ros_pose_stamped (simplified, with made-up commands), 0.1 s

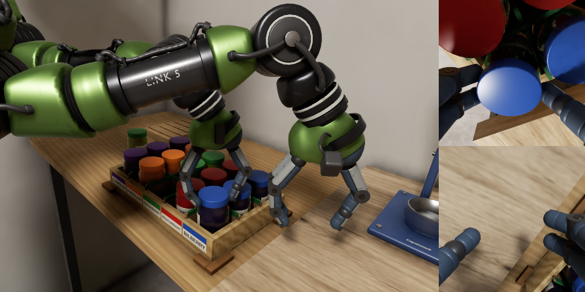R 341 -460 141, 0 0 -100, -58 81 0, 56, tips 0 -37 146, 12 36 146, -12 36 146. L 324 -290 102, -9 -13 -99, 82 -57 0, 47, tips 0 31 145, 12 -33 147, -12 -32 146. Base. Camera -4 -600 380, 68 63 -38, 70 -72 5
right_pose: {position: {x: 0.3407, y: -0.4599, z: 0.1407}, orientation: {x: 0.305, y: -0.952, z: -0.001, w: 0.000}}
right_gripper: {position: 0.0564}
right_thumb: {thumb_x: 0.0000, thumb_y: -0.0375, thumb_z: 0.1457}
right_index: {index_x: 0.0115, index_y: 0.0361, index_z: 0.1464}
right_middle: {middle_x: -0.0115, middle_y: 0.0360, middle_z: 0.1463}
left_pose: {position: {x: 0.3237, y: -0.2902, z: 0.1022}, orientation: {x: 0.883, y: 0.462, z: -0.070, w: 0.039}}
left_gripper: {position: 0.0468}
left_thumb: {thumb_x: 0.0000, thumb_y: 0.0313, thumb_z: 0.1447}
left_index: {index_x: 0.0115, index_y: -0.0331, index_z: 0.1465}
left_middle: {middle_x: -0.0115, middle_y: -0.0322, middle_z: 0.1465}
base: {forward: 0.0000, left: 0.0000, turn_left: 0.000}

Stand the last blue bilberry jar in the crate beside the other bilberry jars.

right_pose: {position: {x: 0.3407, y: -0.4598, z: 0.1408}, orientation: {x: 0.305, y: -0.952, z: -0.001, w: 0.001}}
right_gripper: {position: 0.0566}
right_thumb: {thumb_x: 0.0000, thumb_y: -0.0374, thumb_z: 0.1452}
right_index: {index_x: 0.0115, index_y: 0.0366, index_z: 0.1464}
right_middle: {middle_x: -0.0115, middle_y: 0.0364, middle_z: 0.1463}
left_pose: {position: {x: 0.3239, y: -0.2894, z: 0.0954}, orientation: {x: 0.883, y: 0.462, z: -0.070, w: 0.039}}
left_gripper: {position: 0.0320}
left_thumb: {thumb_x: 0.0000, thumb_y: 0.0042, thumb_z: 0.1357}
left_index: {index_x: 0.0115, index_y: -0.0082, index_z: 0.1395}
left_middle: {middle_x: -0.0115, middle_y: -0.0083, middle_z: 0.1400}
base: {forward: 0.0000, left: 0.0001, turn_left: 0.000}
